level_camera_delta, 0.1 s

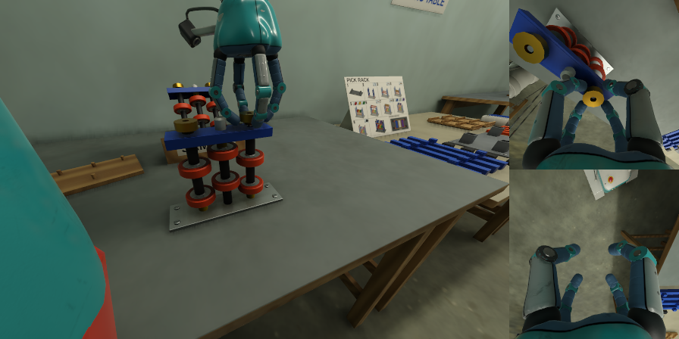R 399 -2 -89, 0 100 0, 42 0 91, 57, tips 0 -35 123, 35 0 123, 0 35 123, -35 0 123. L -7 57 261, 3 100 -2, -37 3 93, 36, tips 0 25 123, 23 0 122, 0 -25 123, -25 0 123. Base. Head 44 30. Camera 216, 0 50 87, 100 0 0

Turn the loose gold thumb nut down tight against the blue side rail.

R500500500500500500501t500500500i500500500m500500500r500500500 L500501498498455501494t500496500i497500501m500505500r504500500 B500500500
